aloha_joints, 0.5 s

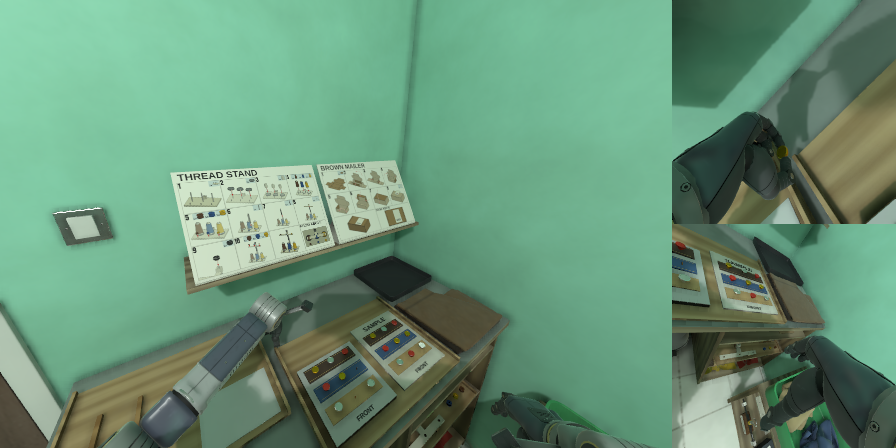R joints 93 15 -56 135 22 -102 -4, 345 -364 107, 5 -4 -100, 95 -31 6, 96, tips 15 -12 123, 21 106 124, 4 106 125, -13 107 122, -28 104 102. L joints 11 62 -55 57 19 -75 50, 686 122 57, 1 0 -100, -96 -27 -1, 5, tips 17 -32 106, 18 -61 108, 7 -43 66, -10 -41 58, -21 -40 53. Torso joints 533. Base. Camera 126 -10 636, 94 -10 -34, -10 -99 0
[0.198, 1.077, -0.958, 0.998, 0.327, -1.304, 0.872, 0.05, 0.017, -0.032, 0.106, 0.018, -0.061, 0.108, 0.007, -0.043, 0.066, -0.010, -0.041, 0.058, -0.021, -0.040, 0.053, 1.627, 0.266, -0.972, 2.357, 0.387, -1.773, -0.062, 1.00, 0.015, -0.012, 0.123, 0.021, 0.106, 0.124, 0.004, 0.106, 0.125, -0.013, 0.107, 0.122, -0.028, 0.104, 0.102, 0.533, 0.000, 0.000, 0.000]

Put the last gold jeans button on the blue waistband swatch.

[0.067, 1.052, -0.994, 1.102, 0.357, -1.336, 0.851, 0.00, 0.018, -0.037, 0.104, 0.019, -0.054, 0.105, 0.007, -0.045, 0.063, -0.010, -0.042, 0.056, -0.021, -0.041, 0.051, 1.626, 0.268, -0.972, 2.357, 0.389, -1.773, -0.061, 1.00, 0.015, -0.012, 0.123, 0.021, 0.106, 0.124, 0.004, 0.106, 0.125, -0.013, 0.107, 0.122, -0.028, 0.104, 0.102, 0.532, 0.000, 0.000, 0.000]
